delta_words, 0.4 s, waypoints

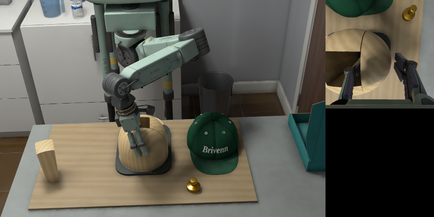R -109 981 1110, 24 97 0, 2 0 -100, 76. Base. Camera 1898, -2 60 80, 100 4 0

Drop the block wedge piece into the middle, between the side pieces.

R left 57 up 133 near 5 tipnear 7 ccw 1 tipleft 5 B500500500
